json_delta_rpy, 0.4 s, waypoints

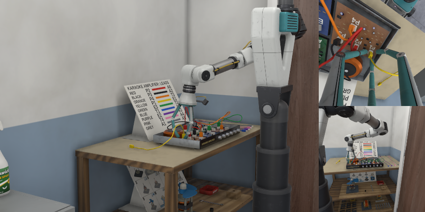R 493 -171 889, 8 11 -99, 4 99 12, 30, tips 0 -23 200, 18 11 200, -18 11 200. Base. Camera -606 1649 1345, 55 -82 -15, -83 -56 0

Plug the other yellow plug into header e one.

{"arm": {"position": {"x": 0.4, "y": 3.8, "z": 36.2}, "rotation": {"roll": 0.1, "pitch": 0.0, "yaw": 0.0}, "grip": 0.18, "thumb": {"thumb_x": 0.0, "thumb_y": 0.4, "thumb_z": -0.8}, "index": {"index_x": 0.6, "index_y": 0.2, "index_z": -0.1}, "middle": {"middle_x": -0.3, "middle_y": 0.4, "middle_z": 0.0}}}
